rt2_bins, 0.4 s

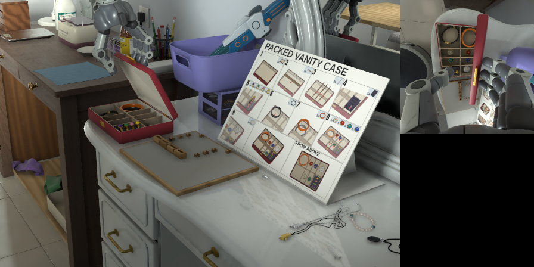R 553 412 193, 23 3 -97, 96 13 23, 61, tips 0 -43 176, 30 41 178, 0 41 178, -30 41 178. Camera 101 -1038 613, 39 83 -39, 91 -42 2

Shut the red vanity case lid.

0 94 123 71 131 109 128 154 128 128 128 128 128 128 128 128 128 128 128 128
